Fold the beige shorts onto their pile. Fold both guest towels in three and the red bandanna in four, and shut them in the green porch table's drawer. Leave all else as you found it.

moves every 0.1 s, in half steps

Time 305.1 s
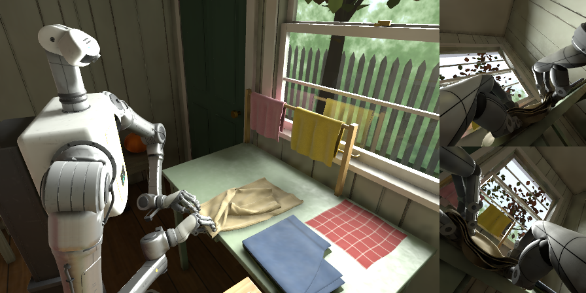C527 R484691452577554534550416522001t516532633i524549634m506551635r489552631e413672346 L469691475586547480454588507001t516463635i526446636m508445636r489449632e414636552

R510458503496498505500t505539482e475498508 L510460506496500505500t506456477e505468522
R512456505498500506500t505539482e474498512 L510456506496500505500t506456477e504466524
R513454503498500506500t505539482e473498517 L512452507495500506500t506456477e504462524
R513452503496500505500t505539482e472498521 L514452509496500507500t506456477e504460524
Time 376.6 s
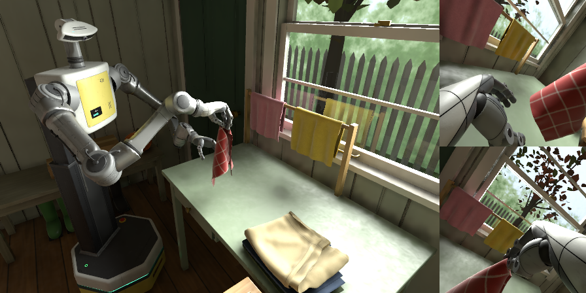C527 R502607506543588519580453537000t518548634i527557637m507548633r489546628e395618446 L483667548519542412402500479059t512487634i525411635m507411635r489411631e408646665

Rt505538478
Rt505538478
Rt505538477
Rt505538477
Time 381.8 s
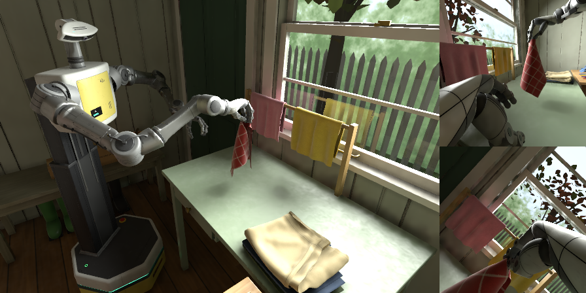C527 R527612532549583526561446558000t518548634i527557637m507548633r489546628e412611466 L463660599515577438409535522054t513484634i525414635m507414635r489413631e390605706

R520508532496494492500t505538478 L483508533503510484500
R520510529498494490500t505538478 L483510533504510483500
R518510528496494489500t505538478 L483512533504508483500i500501500m500501500r500501500
R515510528496494489500t505538478 L482512531503508484500
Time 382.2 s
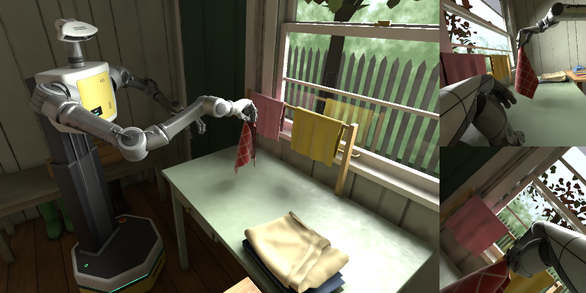C527 R532614539553581526555444562000t518548634i527557637m507548633r489546628e415609472 L460663607520577439416545530053t513484634i525414635m507414635r489414631e373617707

R513510529498494490500t505538478 L482514534503510484500
R511510527498494490500t505538478 L482514534501510483500e412590455
R509510526498494490500t505538478 L483514533501508483500t500499500e422582450
R505508525496494492500t505538478 L484514531503508484500e439564454
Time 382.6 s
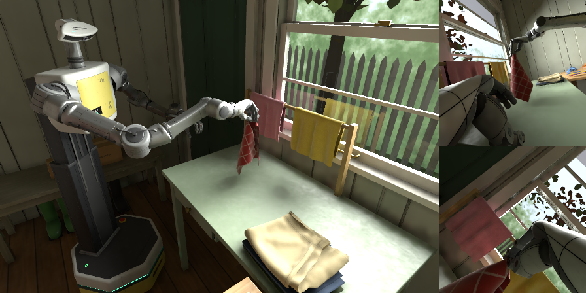C527 R535617545557578527548442566000t518548634i527557637m507548633r489546628e417609477 L457666614525575439425555536053t513484634i525415635m507415635r489414631e353634699

R495510519496496492500t505538478 L484512531504510483500e452550457
R476512514t505538478 L484514531504510483500e460542461
R458514509t505538478 L484514528503508484500i500501500m500501500r500501500e469534466
R448514506t505538478 L484512526503510484500e476528470
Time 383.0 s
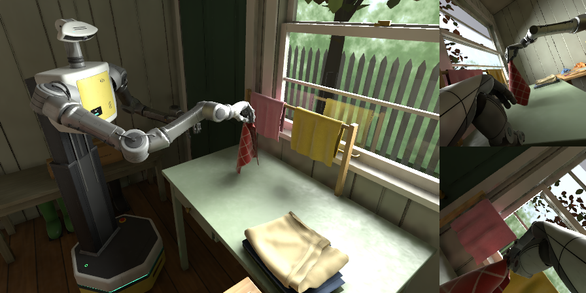C527 R529620548559576526545442567000t518548634i527557637m507548633r489546628e415614477 L454669621531573439435563542052t513483634i525415635m507415635r489415631e343643690

R444514505t505538478 L485512527503510484500
R441514503t505538478 L487512525503510484500
R439514504t505538478 L488512524506510484500t500499500
R442514504t505538478 L488512521506508484500
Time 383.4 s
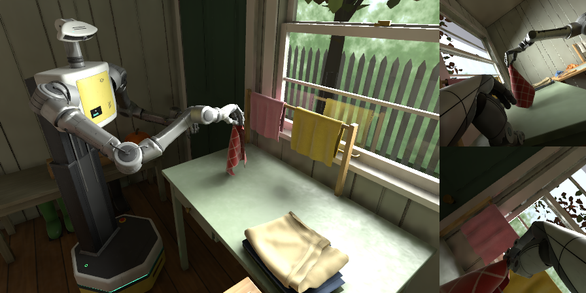C527 R517623549559576526545441567000t518548634i527557637m507548633r489546628e408625474 L451672627535571439447569549051t513483634i525415635m507416635r489415631e339648685

R445516504t505538478 L488510521503508484500
R448516503t505538478 L489510519503510484500
R449516505t505538478 L492508516504510485500i500501500r500501500
R452516504t505538478 L491506514504510485500
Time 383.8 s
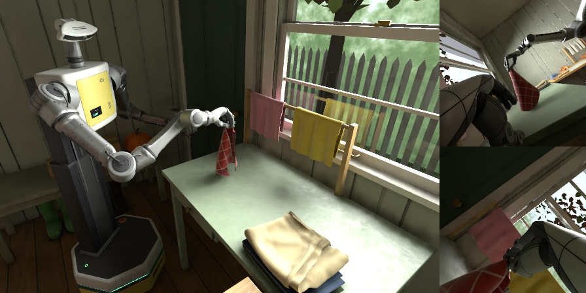C527 R506627550559576526545441567000t518548634i527557637m507548633r489546628e401633472 L449674631539568438459573554050t513483634i525416635m507416635r489415631e338650682

R454516506t505538478 L494504510503508487500
R455516504t505538478
R459514505t505538478
R466512503t505538478 L497498497
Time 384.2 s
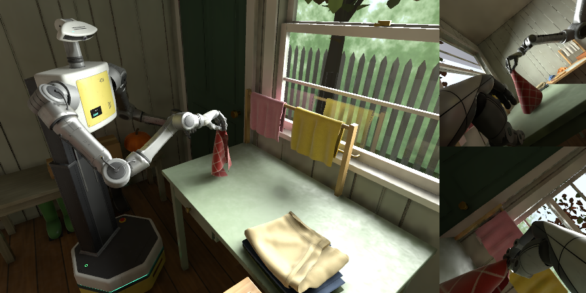C527 R498630551559576526545441567000t518548634i527557637m507548633r489546628e394640471 L449675632540567437463575556050t513483634i525416635m507416635r489416631e339651681

R475508502t505538478
Rt505538478
Rt505538478
Rt505538478
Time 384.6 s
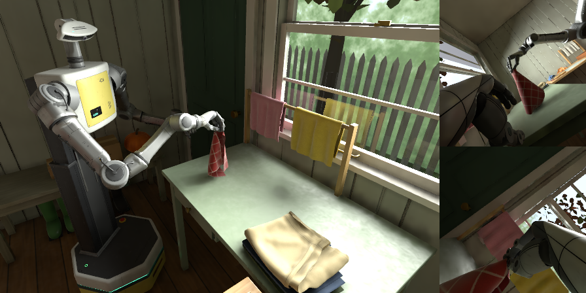C527 R496632552559576526545442567000t518548634i527557637m507548633r489546628e392642471 L449675632540567437463574556050t513483634i525416635m507416635r489416631e338651681

Rt505538478
Rt505538478
Rt505538478
Rt505538478
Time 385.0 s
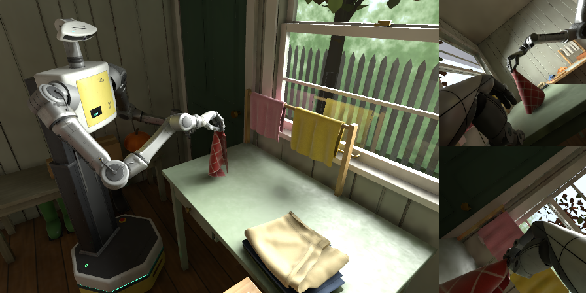C527 R496632552559576526545442567000t518548634i527557637m507548633r489546628e392642471 L449675632540567437463574556050t513483634i525416635m507416635r489416631e338651681

Rt505538478
Rt505538478
Rt505538478
Rt505538478
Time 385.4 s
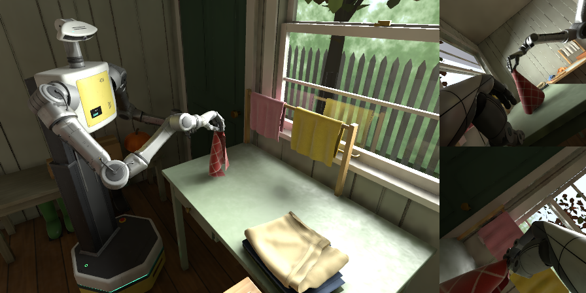C527 R496632552559576526545442567000t518548634i527557637m507548633r489546628e392642471 L449675632540567437463574556050t513483634i525416635m507416635r489416631e338651681

Rt505538478
Rt505538478
Rt505538478
Rt505538478
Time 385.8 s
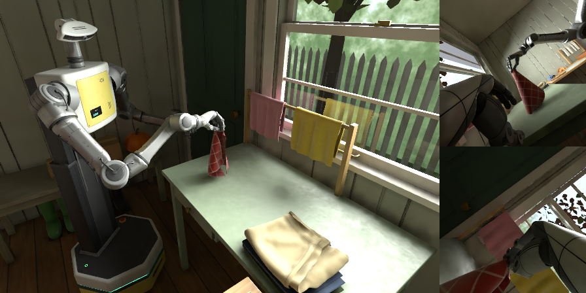C527 R496632552559576527545442567000t518548634i527557637m507548633r489546628e392642471 L449675632540567437463574556050t513483634i525416635m507416635r489416631e338651681

Rt505538478
Rt505538478
Rt505538478
Rt505538478
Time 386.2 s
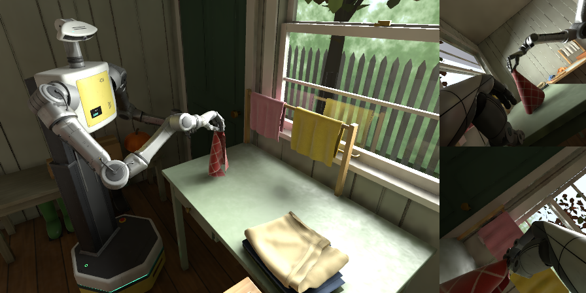C527 R496632552559576527545442567000t518548634i527557637m507548633r489546628e392642471 L449675632540567437463574556050t513483634i525416635m507416635r489416631e338651681

Rt505538478
Rt505538478
Rt505538478
Rt505538478
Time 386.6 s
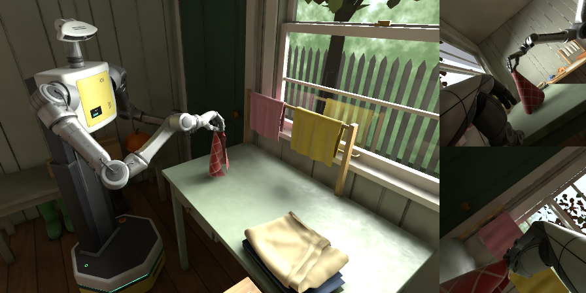C527 R496632552559576527545442567000t518548634i527557637m507548633r489546628e392642471 L449675632540567437463574556050t513483634i525416635m507416635r489416631e338651681

Rt505538478
Rt505538478
Rt505538478
Rt505538478
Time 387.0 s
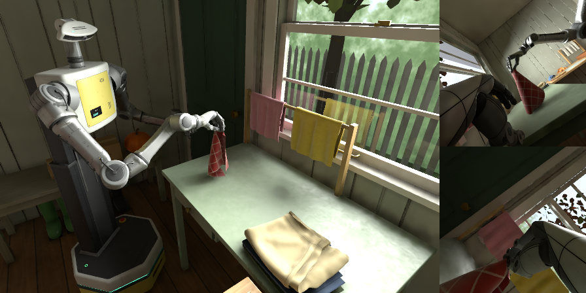C527 R496632552559576527545442567000t518548634i527557637m507548633r489546628e392642471 L449675632540567437463574556050t513483634i525416635m507416635r489416631e338651681

Rt505538478
Rt505538478
Rt505538478
Rt505538478
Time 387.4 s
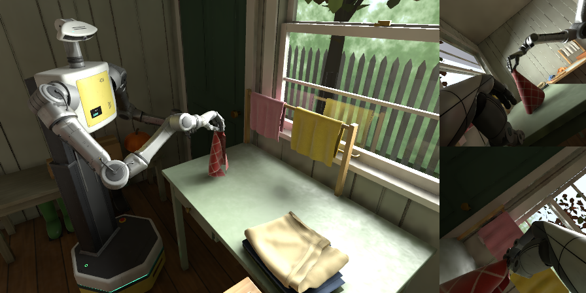C527 R496632552559576527545442567000t518548634i527557637m507548633r489546628e392642471 L449675632540567437463574556050t513483634i525416635m507416635r489416631e338651681

Rt505538478
Rt505538478
Rt505538478
Rt505538478
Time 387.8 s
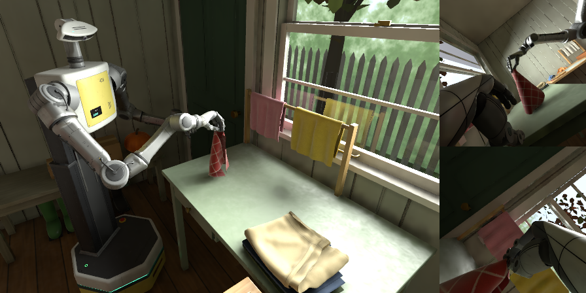C527 R496632552559576527545442567000t518548634i527557637m507548633r489546628e392642471 L449675632540567437463574556050t513483634i525416635m507416635r489416631e338651681

Rt505538478
Rt505538478
Rt505538478
Rt505538478
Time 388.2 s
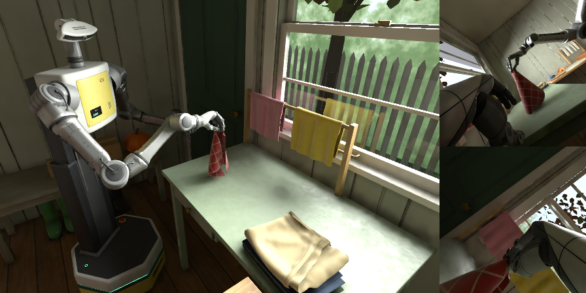C527 R496632552559576527545442567000t518548634i527557637m507548633r489546628e392642471 L449675632540567437463574556050t513483634i525416635m507416635r489416631e338651681

Rt505538478
R496498499t505538478
R491504498t505538478
R487510500t505538478
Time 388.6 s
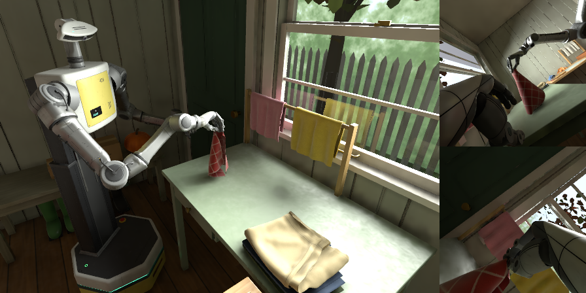C527 R495632552559576526546442567000t518548634i527557637m507548633r489546628e392642471 L449675632540567437463574556050t513483634i525416635m507416635r489416631e338651681

R482514500t505538478
R477516502t505538478
R476520501t505538478
R475520502t505538478
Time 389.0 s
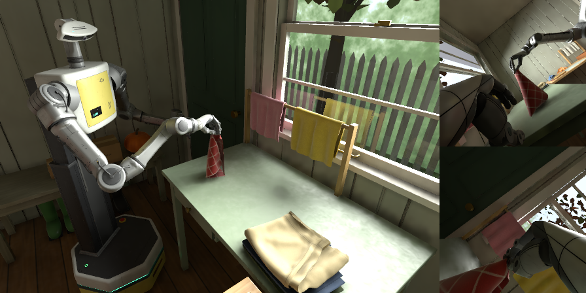C527 R490637552559576526546442567000t518548634i527557637m507548633r489546628e388646471 L449675632540567437463574556050t513483634i525416635m507416635r489416631e338651681

R473522501t505538478
R473522501t505538478
R475522502t505538478
R475520502t505538478
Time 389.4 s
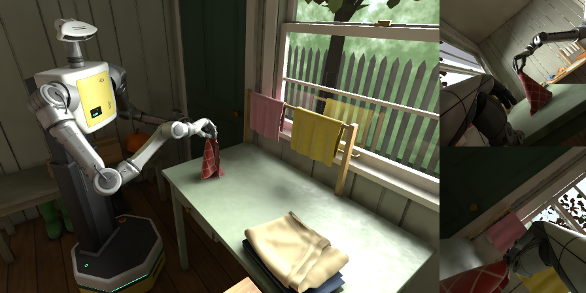C527 R486641553559576526545442567000t518548634i527557637m507548633r489546628e383650472 L449675632540567437463574556050t513483634i525416635m507416635r489416631e338651681

R475520502t505538478
R476520501t505538478
R475520502500502500500t505538478
R473520501t505538478
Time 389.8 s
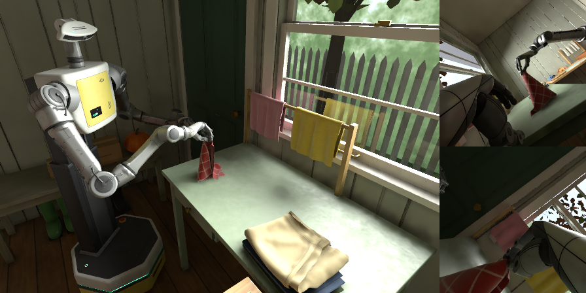C527 R480646554559576526546442567000t518548634i527557637m507548633r489546628e377654473 L449675632540567437463574556050t513483634i525416635m507416635r489416631e339651681

R473520501500502497500t505538478
R473520501t505538478
R475518502t505538478
R477516502500502500500t505538478
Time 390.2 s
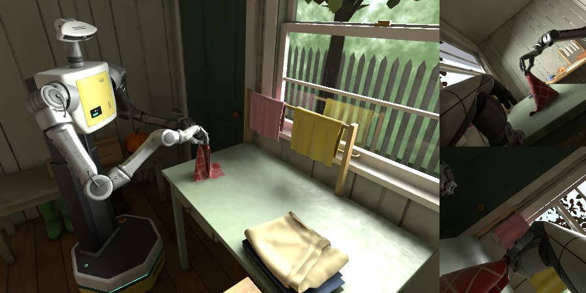C527 R476650554560576525546441567000t518548634i527557637m507548633r489546628e371658474 L449675632540567437463574556050t513483634i525416635m507416635r489416631e339651681

R482514500t505538478
R484510500500502497500t505538478
Rt505538478
R496500499t505538478
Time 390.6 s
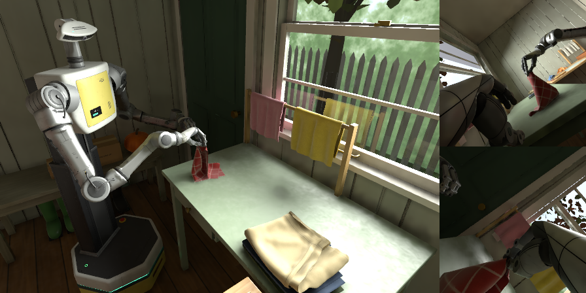C527 R473653555561575524546441566000t518548634i527557637m507548633r489546628e367661476 L449675632540567437463574556050t513483634i525416635m507416635r489416631e339651681

Rt505538478
Rt505538478
Rt505538478
Rt505538478
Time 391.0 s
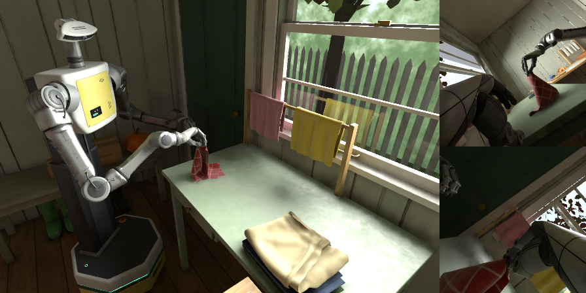C527 R473653555561575524546441566000t518548634i527557637m507548633r489546628e367661476 L449675632540567437463574556050t513483634i525416635m507416635r489416631e339651681

Rt505538478
Rt505538478
R498494499500498503500t505538478 L498496499
R500488497499496504500t505538478 L500494497502500504500
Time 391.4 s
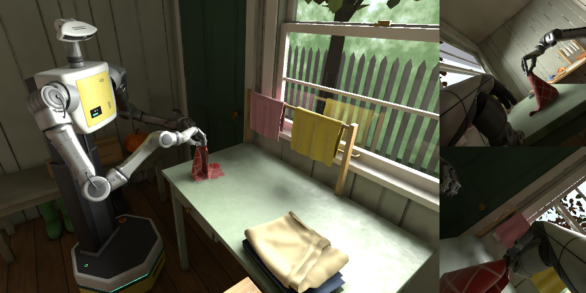C527 R473652555560576525546441567000t518548634i527557637m507548633r489546628e368660475 L449674632540567438463574556050t513483634i525416635m507416635r489416631e339651681

R502480494499494504500t505538478 L504492495504500508500
R506476492501492506500t505538478 L505490494502502510500
R506470492501492506500t505538478 L504488493501502508500
R506466492501492506500t505538478 L505486491501500508500
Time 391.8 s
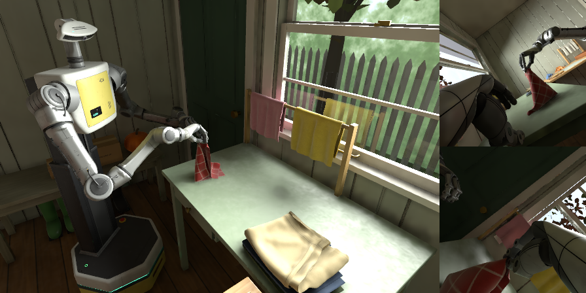C527 R475647554556578528545443569000t518548634i527557637m507548633r489546628e374655469 L450673631535571438458571557050t513483634i525416635m507416635r489416631e341648685

R505464491501492506500t505538478 L505486491502500510500
R506464490499494507500t505538478 L506486492504500508500
R509462489499494507500t505538478 L506486492502500507500
R511460491501492506500t505538478 L506486490501500508500
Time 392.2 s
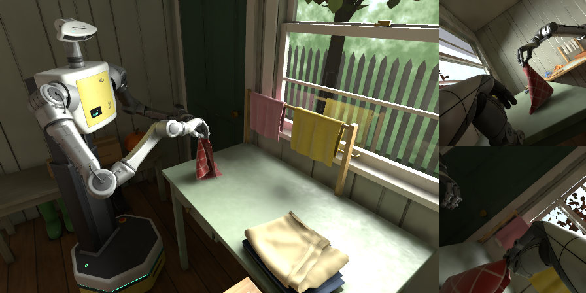C527 R477640552550581530544446572000t518548634i527557637m507548633r489546628e382647463 L452670630530574439454567558050t513483634i525416635m507416635r489416631e344645689

R508458491501492506500t505538478 L506486490502502510500
R508458491501492506500t505538478 L506484490502502510500
R508458491501492506500t505538478 L506484490502500507500
R509460489499492507500t505538478 L506486490502500507500e519490511
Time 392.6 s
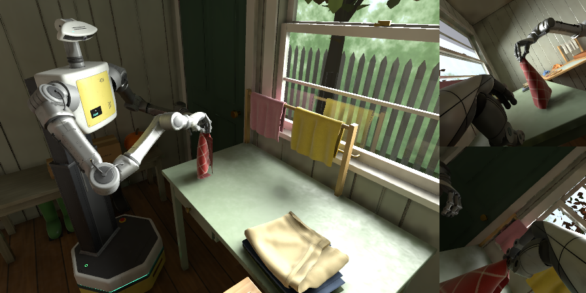C527 R479631550545583533542448574000t518548634i528557637m507548633r489546628e389637458 L454668627524577440450562560050t513483634i525416635m507416635r489416631e349641693

R507460488499492507500t505538478 L507486488502502510500t500499500m500501500e528486513
R506462490501492506500t505538478 L511486483501504514500
R508464491502492507500t505538478 L513486482500504516500t500498500i500501500r500501500
R508468491499494507500t505538478 L512486479500506518500t500499500
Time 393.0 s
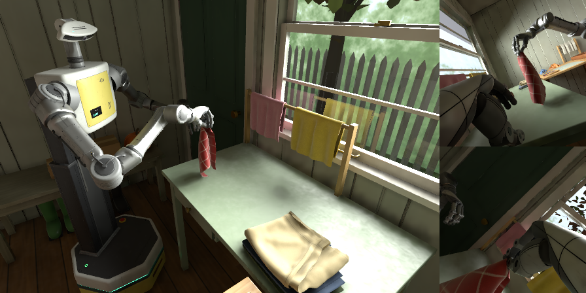C527 R481624548539585535540450576000t518548634i528557637m507548633r489546628e394627453 L456666624514579440445556561048t513481634i525417635m507417635r489416631e356636696

R502470491498490506500t505538478e520462491 L512484479500506518500t500498500
R498474490499484504500t505538478e519460487 L514484480500504516500t500499500m500501500
R496476489499482504500t505538478e518452481 L514484477500504516500i500501500r500501500
R495478488496480505500t505538478e518450484 L515484476502506517500m500501500
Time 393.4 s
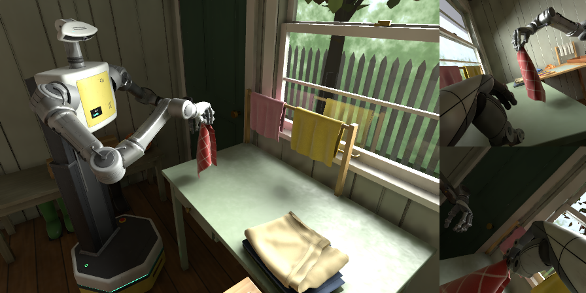C527 R481619547532587538533453581000t518548634i528557637m507548633r489546628e398618450 L459663619501580440440549564046t513480634i525418635m507417635r489417632e366631700

R495478488496480505500t505538478 L515484476502506517500i500501500m500501500
R495478488498480506500t505538478 L515484476500504516500
R492478488498480506500t505538478 L516484474500504516500i500501500m500501500r500501500
R490478487496480505500t505538478m498491495 L516486474502506517500
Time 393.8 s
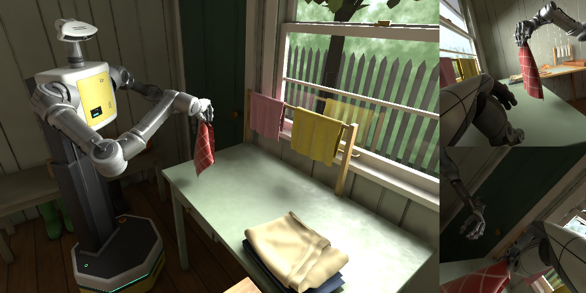C527 R479615545523589540522456587000t518548634i528557637m507548633r489546628e401609448 L463660614488580441437540567045t513480634i525419635m507418635r489418632e377626700

R490478487496480505500t505538478 L516486474502506517500t500497500
R490480487496480505500t505537478 L517484473500504516500t500499500
R490478487496480505500t505537478 L517484473500504516500t500498500i500501500r500501500
R489478485496480505500t505537478 L517486473502506517500t500500499m500501500
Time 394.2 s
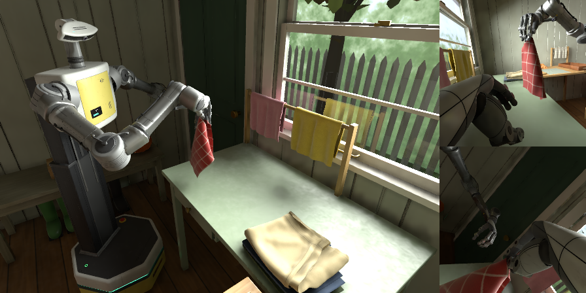C527 R478611542514591540510459590000t518549633i528558637m505543631r489546628e404604449 L466657609475577442435532569043t514478634i525419635m507419635r489419632e389623699

R487480487496480505500t505537478 L517488473502506517500t500499500
R489482488498482506500t505536478 L516488472500504516500
R489482488496482507500t505536478 L516488472500504516500t500499500i500501500r500501500
R489484488495480506500t505536478m500497498 L517490473502506517500t500500499m500501500
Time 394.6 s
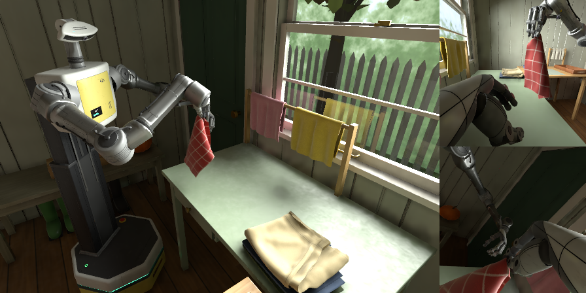C527 R475607540505592539499461592000t518550633i528558637m505543631r489546628e407600451 L470655603463573443435523572041t514478634i525420635m507420635r489419632e399621695

R489484488496480505500t505536478 L519490471500506518500t500499500
R489486488496480505500t505536478 L519490471500504516500t500500501
R490488487496480505500t505536478 L516490472500504516500t500500501r500501500
R489488488496480505500t505536478 L515492473502504517500t500495499i500504500m500502500
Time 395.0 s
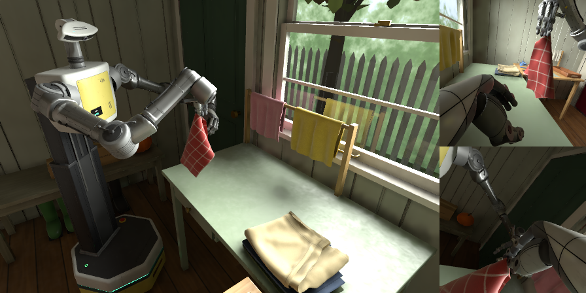C527 R473605537496593537486463592000t519550633i528558637m505543631r489546628e411596454 L474654597451568445435515575040t514477635i525421635m507421635r489420632e409621689

R488490490496482505500t505535478 L516494472501504514500t500500499i500501500m500501500
R489492491496482502500t505535478 L516496469499504510500t500501500
R491494489496484499500t505535479 L513498466499504507500t500502500
R491496489497484497500t504535479 L509498464499504504500e530516460
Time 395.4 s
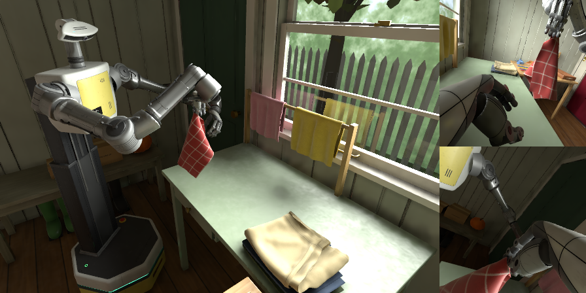C527 R472604535491594533475466590000t519551633i528558637m505543630r489546628e413593457 L478653591444563446437510577039t514477634i525422635m506422635r489421632e416621682

R489496491498484499500t504534479 L511498462499504504500r500501500
R488496493498484499500t504534479 L512498461499504507500
R489496491497484500500t504534479 L513498459499502507500
R488498490496484499500t504534479 L512498458499502504500
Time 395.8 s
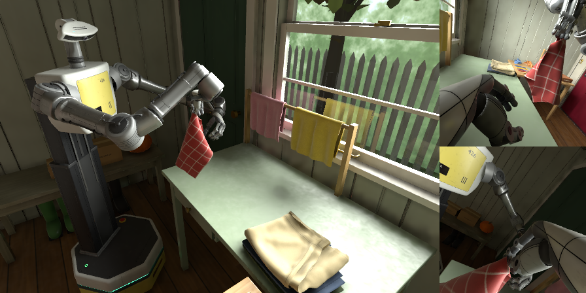C527 R470604533488594531464467587000t519552632i528558637m505542630r489546628e415591459 L481653582440560447438507578039t514477634i525422635m506422635r489422631e423624674

R488498490496486499500t504534479 L509498458499504504500t500499500i500501500
R488496490498484499500t504534479 L509498458501504506500t500494500i500503500m500501500
R489496491498484499500t504533479 L512498458499504507500t500499500i500501500m500500501
R489496491496484499500t504533479 L509498458498504506500t500495500i500503500m500502500
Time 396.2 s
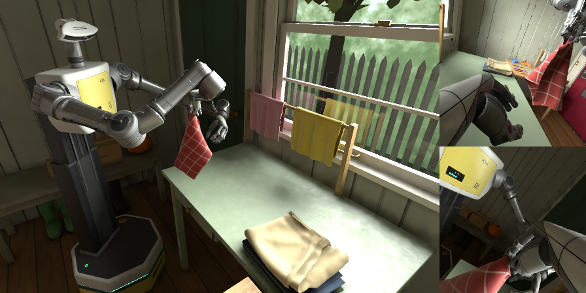C527 R468603531486595527453469583000t519552632i528559637m505542630r489546628e416589461 L483653573435556449441505580035t515474634i525424635m506422636r489422631e429624666

R489496491496484499500t504533479 L509498461499502504500t500502500i500499500m500501500r500501500
R490496494498484499500t504533480 L508498462501502506500i500499500
R490498494498484499500t504532480e510480513 L508498462499504507500i500499500
R491498492496484499500t504532480e508474512 L508498465499504507500
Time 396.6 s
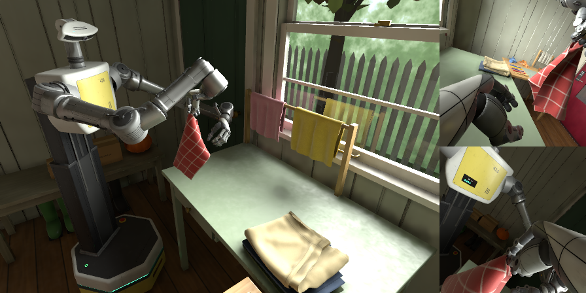C527 R466603530484596524443471577000t519554632i528559637m505542630r489546628e417587463 L486653566431552450443503582036t514475634i525423635m506423635r489423631e433625657

R491496492496486499500t504531480i489469485e508476512 L506498468499502504500
R490496494498484499500t504531481e508480515 L504498470499502504500
R491498495498484499500t504531481e508478515 L503498474499504507500t500499500i500501500m500501500r500501500
R494498495496484499500t504531481e510474519 L504498477499504507500t500494499i500503499m500502499
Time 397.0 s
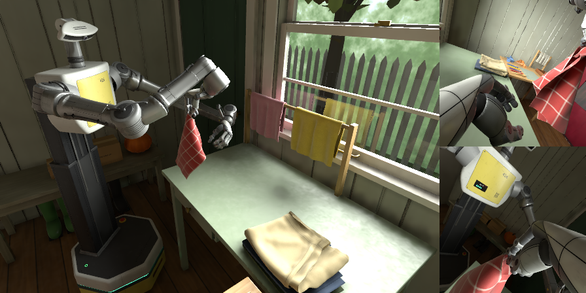C527 R465603529482596520434473571000t519554631i529559637m505542630r489546628e419582465 L487653560427548451445501584035t514475634i525424635m506424635r489423631e437625649

R494498495497488500500t504531481e509484518 L502500486t500499500i500501500m500501500
R494496498t504531481e507494514 Li500499500
Rt504531481e505498509 L497498497500500500500
R496498499498500499500t504531481
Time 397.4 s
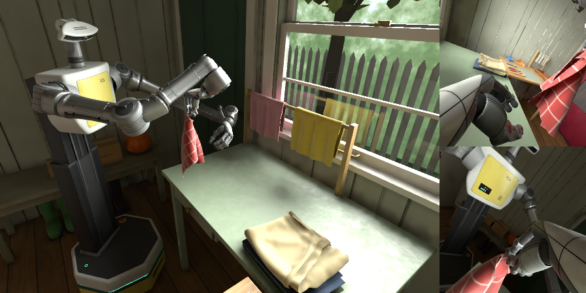C527 R465603528481596518432474568000t519554632i529559637m505542630r489546628e419580466 L488653558426547452446500584033t515474634i525424635m506424635r489423631e438625647

Rt504531481
Rt504530481 Lt500501500
Rt504531481
Rt504531481
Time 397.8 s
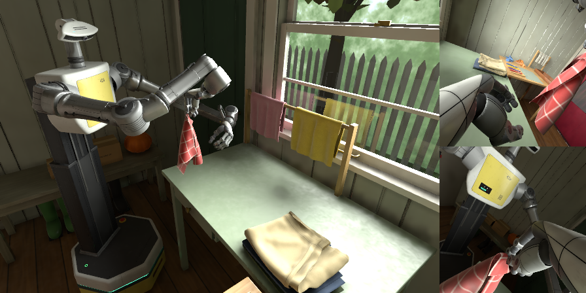C527 R465603528481597518432474568000t519555632i529559637m505542630r489546628e419580466 L488653558426547452446500584034t514475634i525424635m506424635r489423631e438625647

Rt504530481 L497500500
Rt504531480
Rt504531480
Rt504531481
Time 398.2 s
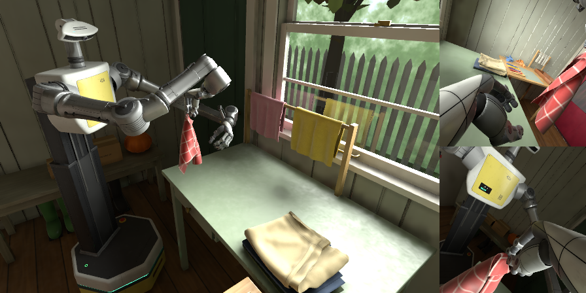C527 R465603528481597518432474568000t519555632i529559637m505542630r489546628e419580466 L488654559426547452445500584034t514475634i525424635m506424635r489423631e438625647

Rt504530481
Rt504530481
Rt504531480
Rt504531481
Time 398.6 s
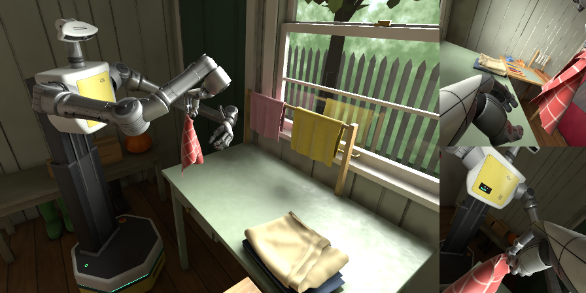C527 R465603528481597518432474568000t519555632i529559637m505541630r489546628e419580466 L488654559426547452446500584034t514475634i525424635m506424635r489423631e438625647

Rt504531481
Rt504530481
Rt504530480
Rt504530480
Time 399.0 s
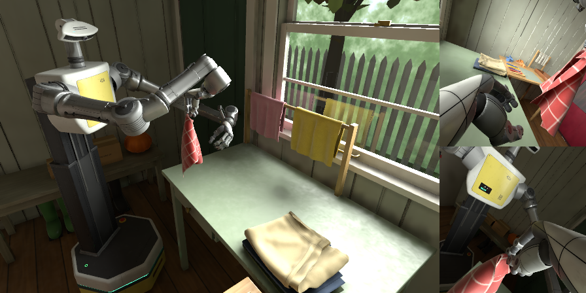C527 R465603528481597518432474568000t519555631i529559637m505541630r489546628e419580466 L488654559426547452446500584034t514475634i525424635m506424635r489423631e438625647

Rt504530481
Rt504530481
Rt503530481
Rt503530481
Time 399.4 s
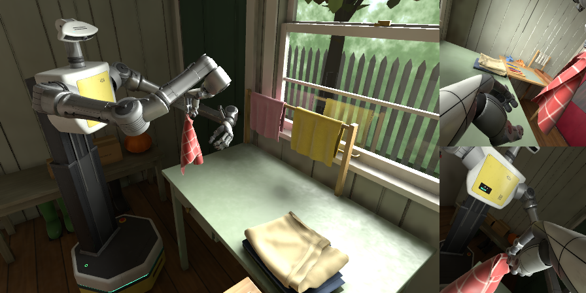C527 R465603528481597518432474568000t520555631i529559637m505541630r489546628e420580466 L488654559426547452446500584034t514475634i525424635m506424635r489423631e438625647

Rt503530481
Rt503530481
Rt503530481
Rt503530481
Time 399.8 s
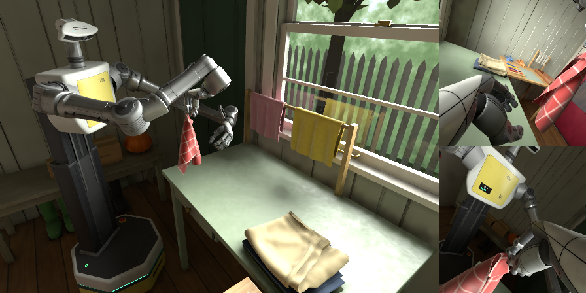C527 R465603528481597518432474568000t520555631i529559637m505541630r489546628e420580466 L488654559426547452446500584034t514475634i525424635m506424635r489423631e438625647

Rt503530481
Rt503530481
Rt503530481
Rt503530481
